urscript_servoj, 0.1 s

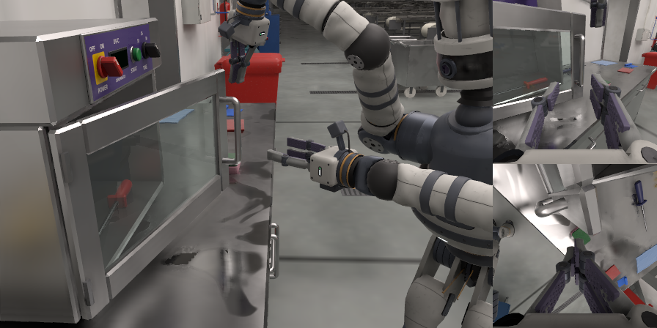R joints 162 -18 -92 73 35 -99 99, 318 -444 295, -5 -35 -94, 17 -93 34, 0. L joints 117 15 89 103 -6 1 101, 378 -231 169, 5 -100 -2, -100 -5 0, 50. Torso joints 383. Camera 997 373 465, -61 -71 -35, -76 65 -2
servoj([2.8201, -0.3095, -1.6121, 1.2803, 0.6162, -1.7293, 1.7349]) # right
rq_move(255) # right
servoj([2.0384, 0.2549, 1.5474, 1.7968, -0.0971, 0.0233, 1.7543]) # left
rq_move(149) # left
set_torso([0.383])

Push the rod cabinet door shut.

servoj([2.8563, -0.3425, -1.5665, 1.3078, 0.7442, -1.6772, 1.6118]) # right
servoj([2.0411, 0.2539, 1.5472, 1.7920, -0.0953, 0.0124, 1.7551]) # left
